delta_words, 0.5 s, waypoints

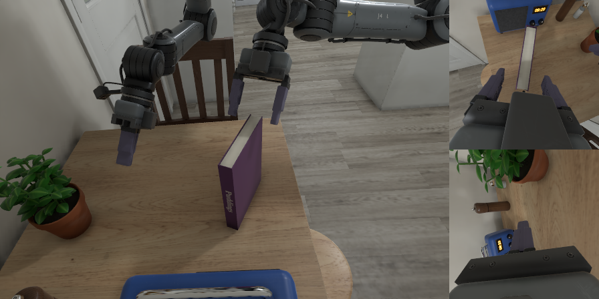R -251 381 383, -28 72 -63, -4 65 76, 0. L 33 313 424, -28 76 -58, -90 0 43, 80. Camera 1285, -6 69 72, 100 8 0

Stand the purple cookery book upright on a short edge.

R right 0 L right 20 up 56 away 42 tipaway 0
